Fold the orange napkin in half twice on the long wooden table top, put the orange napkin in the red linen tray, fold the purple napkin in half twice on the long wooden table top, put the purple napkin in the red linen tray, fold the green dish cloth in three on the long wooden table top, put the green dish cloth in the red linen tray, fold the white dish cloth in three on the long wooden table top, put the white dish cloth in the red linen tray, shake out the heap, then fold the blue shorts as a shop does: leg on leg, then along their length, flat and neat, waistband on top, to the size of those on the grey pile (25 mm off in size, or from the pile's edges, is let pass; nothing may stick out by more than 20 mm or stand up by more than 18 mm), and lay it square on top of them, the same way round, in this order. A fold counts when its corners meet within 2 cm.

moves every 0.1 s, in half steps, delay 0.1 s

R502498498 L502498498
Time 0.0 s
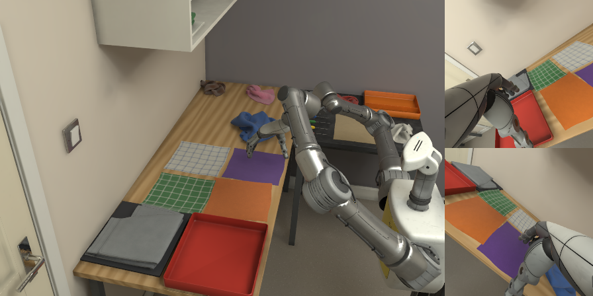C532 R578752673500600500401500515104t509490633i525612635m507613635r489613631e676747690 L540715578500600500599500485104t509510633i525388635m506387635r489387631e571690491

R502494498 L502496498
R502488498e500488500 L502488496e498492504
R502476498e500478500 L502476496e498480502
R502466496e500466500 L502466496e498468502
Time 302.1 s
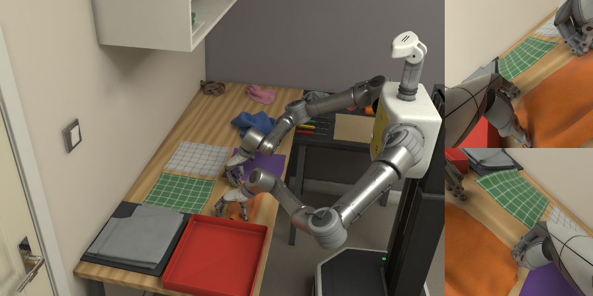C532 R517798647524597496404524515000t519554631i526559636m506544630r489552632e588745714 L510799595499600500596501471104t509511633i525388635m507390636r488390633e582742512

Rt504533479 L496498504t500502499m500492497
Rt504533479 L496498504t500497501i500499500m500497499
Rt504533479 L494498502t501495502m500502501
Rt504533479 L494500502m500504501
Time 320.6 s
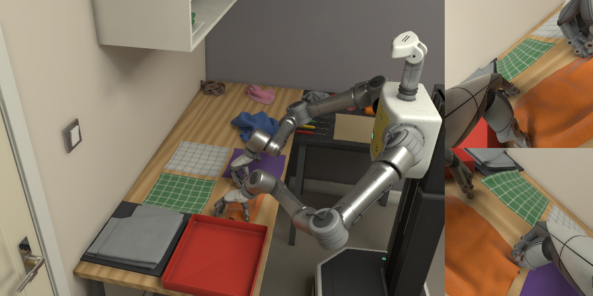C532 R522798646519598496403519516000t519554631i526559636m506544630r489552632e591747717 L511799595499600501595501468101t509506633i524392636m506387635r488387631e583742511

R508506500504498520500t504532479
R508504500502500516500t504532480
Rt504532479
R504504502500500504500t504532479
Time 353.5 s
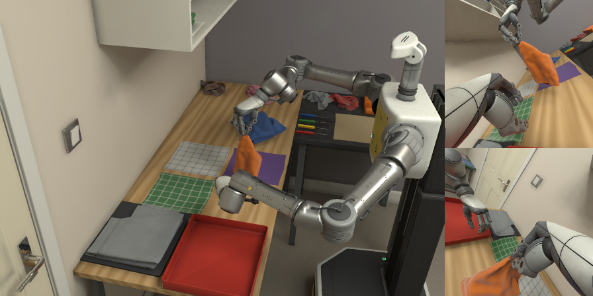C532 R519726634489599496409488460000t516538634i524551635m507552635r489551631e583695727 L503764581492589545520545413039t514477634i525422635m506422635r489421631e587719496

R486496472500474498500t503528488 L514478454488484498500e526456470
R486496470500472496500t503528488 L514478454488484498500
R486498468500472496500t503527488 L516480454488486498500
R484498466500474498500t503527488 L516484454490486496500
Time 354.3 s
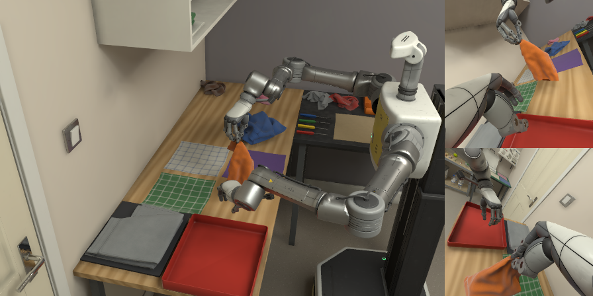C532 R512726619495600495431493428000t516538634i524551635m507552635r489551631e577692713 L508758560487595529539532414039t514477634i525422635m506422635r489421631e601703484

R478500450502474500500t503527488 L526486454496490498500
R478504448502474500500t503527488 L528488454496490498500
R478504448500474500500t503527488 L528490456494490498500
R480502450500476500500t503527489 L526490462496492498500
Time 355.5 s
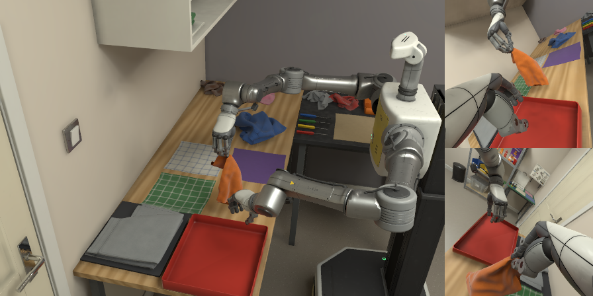C532 R502728598498600495459494409000t516538634i524551635m507552635r489551631e572693687 L518755543487597522550526417039t514477634i525422635m506422635r489421631e614693478

Rt503527489
Rt503527489
Rt503527489
Rt503527489
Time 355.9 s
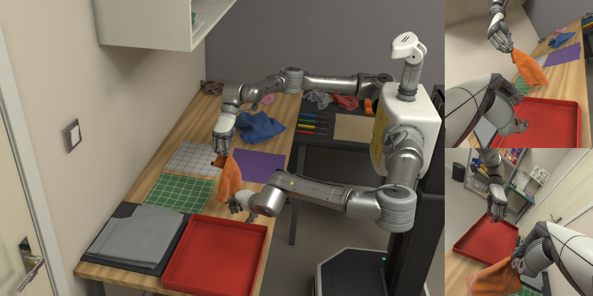C532 R502728598498600495459494409000t516538634i524551635m507552635r489551631e572693687 L518755543487597522550526417039t514477634i525422635m506422635r489421631e614693478

Rt503527489
Rt503527489
Rt503527489
Rt503527489
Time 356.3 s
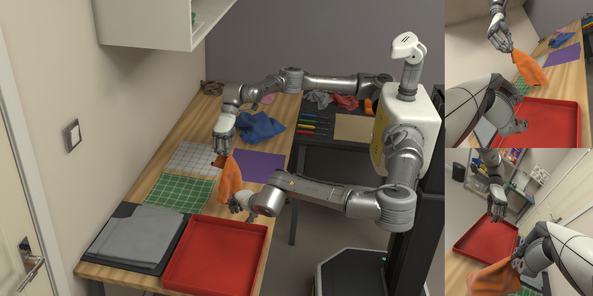C532 R502728598498600495459494409000t516538634i524551635m507552635r489551631e572693687 L518755543487597522550526417039t514477634i525422635m506422635r489421631e614693478

Rt503527489
Rt503527489
Rt503527489
Rt503527489
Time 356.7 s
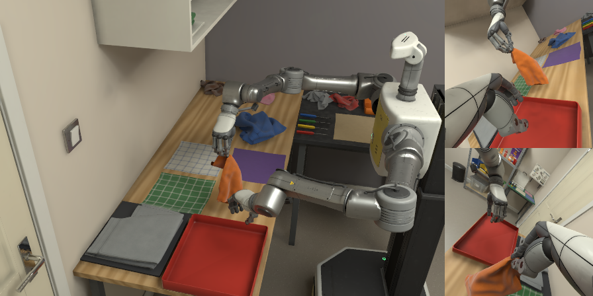C532 R502728598498600495459494409000t516538634i524551635m507552635r489551631e572693687 L518755543487597522550526417039t514477634i525422635m506422635r489421631e614693478

Rt503527489
Rt503527489
Rt503527489
R508502496t503527489 L502498504500498500500
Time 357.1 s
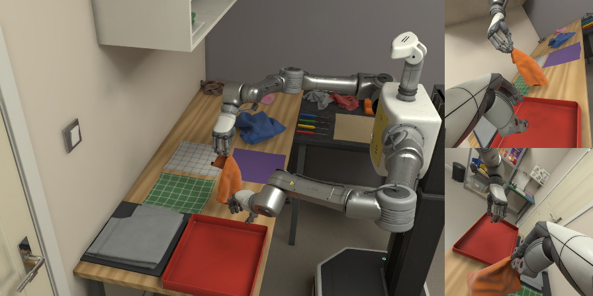C532 R502728598498600495459494409000t516538634i524551635m507552635r489551631e572693687 L518755543487597522550526417039t514477634i525422635m506422635r489421631e614693478

R514508488t503527489 L502498506500496500500
R522518480502500500500t503527489 L502502512498496500500
R528526476502500498500t503527489 L502504516498494500500
R526534480t503527489 L502506520498492498500
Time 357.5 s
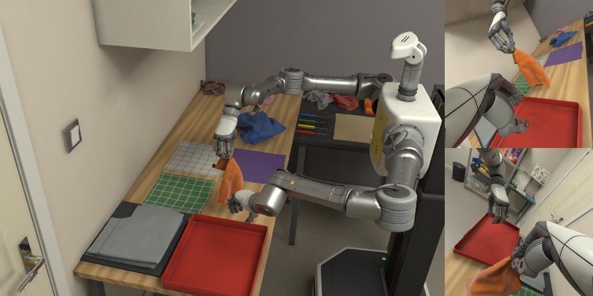C532 R505731595498600496459495409000t516538634i524551635m507552635r489551631e572695686 L518755544487597521552525419039t514477634i525422635m506422635r489421631e614693478

R520540494500504500500t503527489e500518502 L502506520496490498500e490496504
R516542512500506500500t503527489 L502508522496490498500e486496506
R514540532500508500500t503527489 L500506524496490500500
R514540548500508500500t503527489 L500506524498490498500
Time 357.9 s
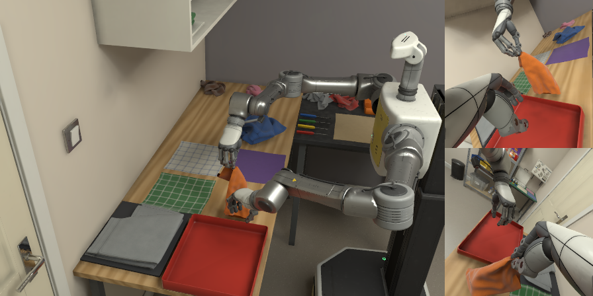C532 R508740595498600496457496410000t516538634i524551635m507552635r489551631e572699691 L517757548488598518559522422039t514477634i525422635m506422635r489421631e612691479

R514542556500510500500t503527489 L502508524498490498500
R514542558500510500500t503527489 L500508524498490498500
R512542558500510500500t503527489 L500508524496490500500
R510542554500514500500t503527489 L502508522496490500500
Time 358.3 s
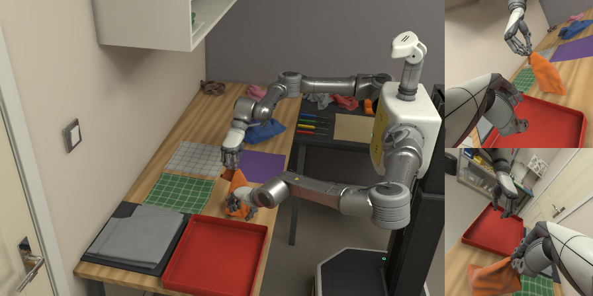C532 R511749606498600497450496413000t516538634i524551635m507552635r489551631e575705704 L517759552488598516565519426039t514477634i525422635m506422635r489421631e610693480

R510540550500522498500t503527489 L502508524498490498500
R510540546500526498500t503527489 L500508522498490498500
R510542546500528500500t503527489 L500508522498490498500
R510542546500530500500t503527489 L500508524498490498500
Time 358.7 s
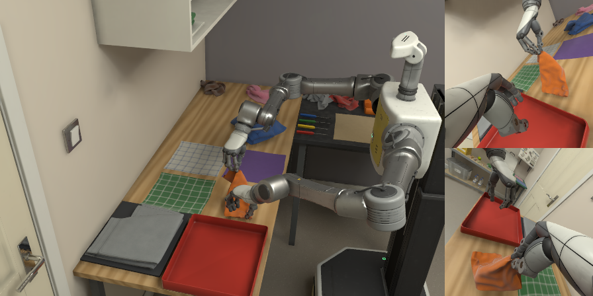C532 R512758616498600497437496423000t516538634i524551635m507552635r489551631e578712714 L517761557489599513570517431039t514477634i525422635m506422635r489421631e608696481

R510542546500528500500t503527489 L500506524498490500500
R508540544500528500500t503527489 L500506524496490500500
R508538542500528500500t503527489 L500508522496490498500e478520512
R508536540500528500500t503527489e514528520 L500508522498490498500e476518512
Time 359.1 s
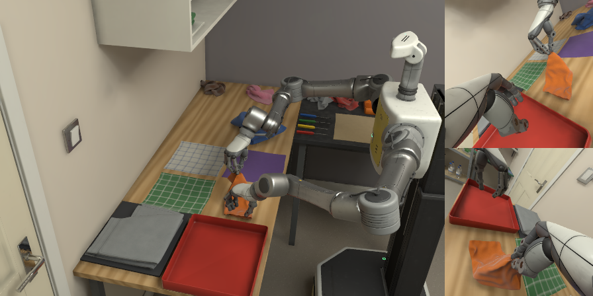C532 R514767626497600497422496438000t516538634i524551635m507552635r489551631e582720720 L516763561489599510575515436039t514477634i525422635m506422635r489421631e605700482

R508536540500530500500t503527489 L500508524498490498500
R508532536500528502500t503527489 L500508522498490498500
R508532534500528502500t503527489 L500508522498490498500
R504528532500528502500t503527489 L498508522498490498500
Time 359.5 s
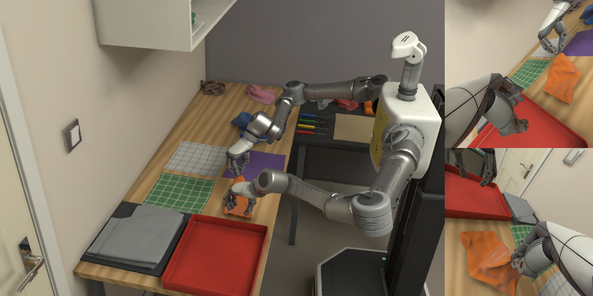C532 R515775633496600497410495456000t516538634i524551635m507552635r489551631e585727724 L516766566491599508580512442039t514477634i525422635m506422635r489421631e601704484

R502526530500528502500t503527489 L498508524498490498500
R500524530500528504500t503527489 L498508522498490498500
R500524530500530504500t503527489 L498506524498490498500
R498524528500530502500t503527489 L498506524498490498500
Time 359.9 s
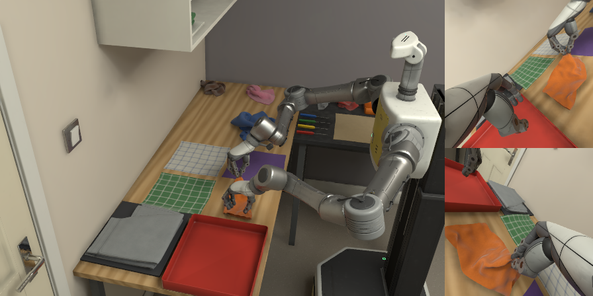C532 R515780640494600498403493476000t516538634i524551635m507552635r489551631e588734725 L515768570492600506585510448039t514477634i525422635m506422635r489421631e597709487

R496526528500528502500t503527489 L498508522498490498500
R494528526500526506500t503527489 L498508522498490498500
R492530526500526510500t503527489e508528490 L498508522498490496500
R486532526502524512500t503527489 L498508522498492498500
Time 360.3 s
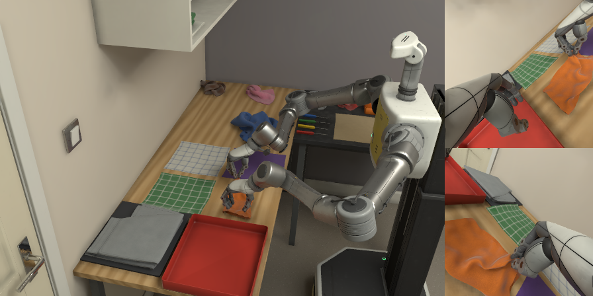C532 R513786645490600499401490496000t516538634i524551635m507552635r489551631e591740724 L514770575494600504589507454039t514477634i525422635m506422635r489421631e593713491

R478532526502520514500t503527489 L498506520498492498500
R478526520500516514500t503527489 L500504518498494498500
R482520516500512512500t503527489 L500502514498494498500
R490510510t503527489
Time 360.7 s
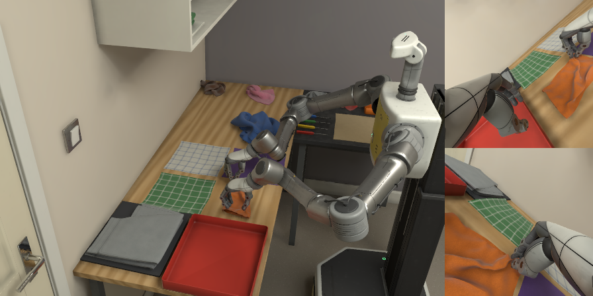C532 R508793650481598501402481510000t516538634i524551635m507552635r489551631e592746722 L513772578496600503591505459039t514477634i525422635m506422635r489421631e590716494

R498504506t503527489 L502498504
R502498502500500502500t503527489
Rt503527489
Rt503527489
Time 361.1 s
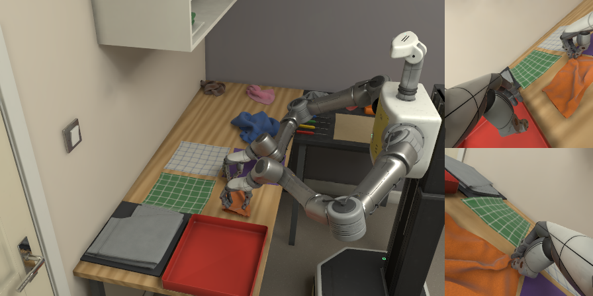C532 R507794651479598502403479512000t516538634i524551635m507552635r489551631e593746722 L513772579496600502592505460039t514477634i525422635m506422635r489421631e589716494

R502500500500500502500t503527489
R500500500502502506500t503527489
R498500500502502510500t503527489
R496500500502500514500t503527489
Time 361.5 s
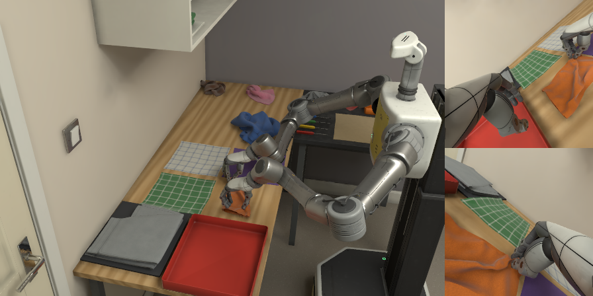C532 R507794651477597503404476512000t516538634i524551635m507552635r489551631e593747721 L513772579496600502592505460039t514477634i525422635m506422635r489421631e589716494

R498502502502500518500t503527489
R498504502502500520500t503527489
R500506500500500522500t503527489
R502508500502500522500t503527489e512520498
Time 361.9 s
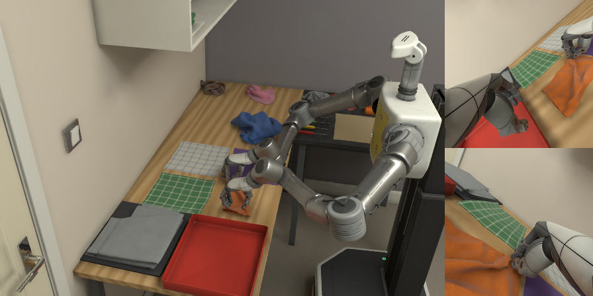C532 R505795651464593504407464511000t516538634i524551635m507552635r489551631e596752721 L513772579496600502592505460039t514477634i525422635m506422635r489421631e589716494

R504510502502500522500t503527489e512518498
R504508502502500520500t503527489
R504508502502500516500t503527489
R504508502500500512500t503527489
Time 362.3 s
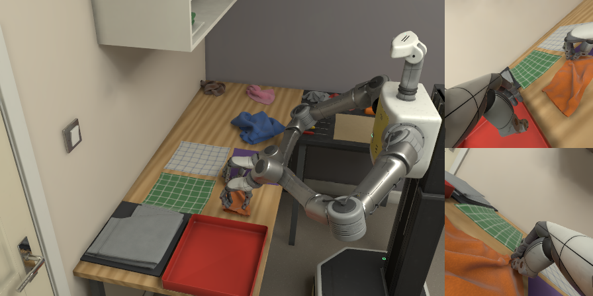C532 R505796651451587506414451511000t516538634i524551635m507552635r489551631e598755721 L513772579496600502592505460039t514477634i525422635m506422635r489421631e589716494

R504506502t503527489
R504502500500500502500t503527489
Rt503527489
Rt503527489
